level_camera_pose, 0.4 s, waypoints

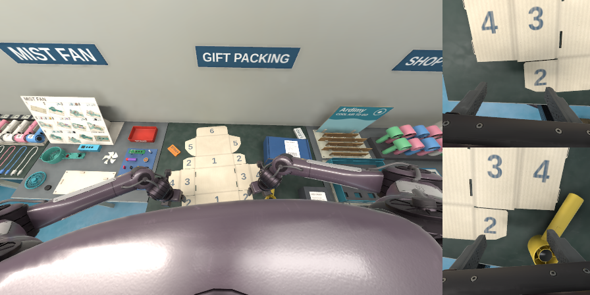R 190 755 179, 1 100 0, 96 -1 27, 94. L -230 755 137, 0 100 0, 100 0 -8, 90. Base. Head -6 60. Camera 1638, 0 87 49, 100 0 0
R548689295501600500596499527094 L442689284500600500600500492090 B500500500 E500500

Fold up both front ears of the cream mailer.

R548698295499600501596500527033 L442698284500600500600500492028
